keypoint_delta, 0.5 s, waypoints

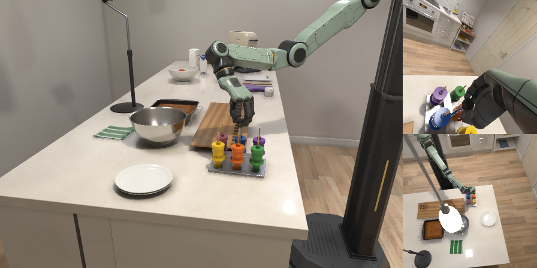R 142 397 1095, 0 100 0, 57 0 -82, 26, tips 20 32 149, 31 78 151, 8 76 150, -13 48 79. Base. Camera 588, 0 38 92, 100 0 0

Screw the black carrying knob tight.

R500499502526501490474500507t501511498i499492498m499496497r500500494 B500500500
